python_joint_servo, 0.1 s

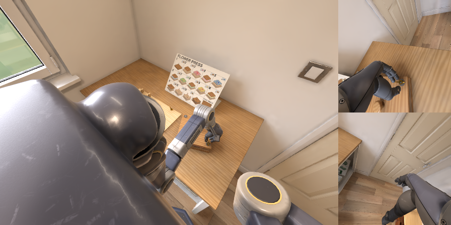R joints -46 68 81 127 -41 -98 -67, 421 -257 1134, 0 0 -100, 100 0 0, 96, tips 15 -12 123, 21 106 124, 4 106 125, -13 107 122, -28 104 102. L joints 4 11 15 92 12 -82 -36, 454 268 911, -20 6 -98, -93 29 20, 16, tips 15 -31 124, 24 -63 125, 7 -62 125, -10 -41 66, -22 -39 59. Torso joints 730. Base. Head 58 50. Camera 75 66 1586, 34 54 -77, 85 -53 0
right.servo_j([-0.808, 1.186, 1.405, 2.210, -0.714, -1.713, -1.168])
right.gripper.move(0.096)
right.move_thumb(0.015, -0.012, 0.123)
right.move_index(0.021, 0.106, 0.124)
right.move_middle(0.004, 0.106, 0.125)
right.move_ring(-0.013, 0.107, 0.122)
right.move_little(-0.028, 0.104, 0.102)
left.servo_j([0.073, 0.193, 0.255, 1.607, 0.211, -1.437, -0.627])
left.gripper.move(0.016)
left.move_thumb(0.015, -0.031, 0.124)
left.move_index(0.024, -0.063, 0.125)
left.move_middle(0.007, -0.062, 0.125)
left.move_ring(-0.010, -0.041, 0.066)
left.move_little(-0.022, -0.039, 0.059)
torso.move(0.730)
base.move(0.000, 0.000, 0.000)
head.move(1.010, 0.873)

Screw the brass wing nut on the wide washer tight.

left.servo_j([-0.010, 0.132, 0.242, 1.673, 0.009, -1.358, -0.107])
left.move_index(0.024, -0.063, 0.126)
left.move_ring(-0.010, -0.041, 0.065)
left.move_little(-0.021, -0.040, 0.059)
